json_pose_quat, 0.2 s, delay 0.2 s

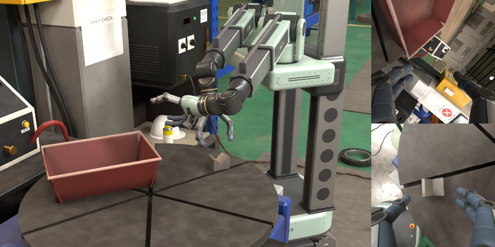R 412 431 96, -3 33 -94, 100 9 0, 90, tips 0 -54 145, 12 53 147, -12 53 147. L 604 462 235, 68 -69 -25, 53 22 82, 80, tips 0 49 146, 12 -47 147, -12 -47 147. Camera 912 1860 739, -25 -90 -36, -96 27 -2
{"right": {"position": [0.412, 0.431, 0.096], "rotation": [0.125, -0.665, -0.728, -0.116], "gripper": 0.090, "thumb": [0.000, -0.054, 0.145], "index": [0.012, 0.053, 0.147], "middle": [-0.012, 0.053, 0.147]}, "left": {"position": [0.604, 0.462, 0.235], "rotation": [0.607, 0.621, 0.491, 0.067], "gripper": 0.080, "thumb": [0.000, 0.049, 0.146], "index": [0.012, -0.047, 0.147], "middle": [-0.012, -0.047, 0.147]}}

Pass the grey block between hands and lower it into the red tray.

{"right": {"position": [0.413, 0.438, 0.071], "gripper": 0.085, "thumb": [0.000, -0.049, 0.145], "index": [0.012, 0.050, 0.147], "middle": [-0.012, 0.050, 0.147]}, "left": {"thumb": [0.000, 0.050, 0.146], "index": [0.012, -0.048, 0.147], "middle": [-0.012, -0.048, 0.147]}}
